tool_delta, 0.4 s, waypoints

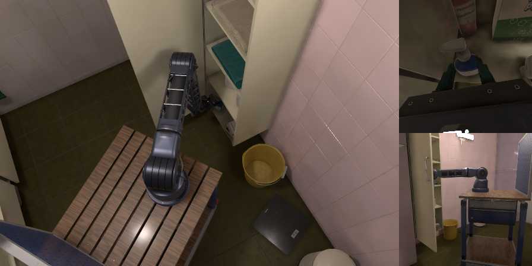R 39 1918 1068, 58 63 52, 67 0 -75, 46. Camera 2316, -3 92 40, 100 3 0

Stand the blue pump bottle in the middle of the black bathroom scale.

R522501529499499500500
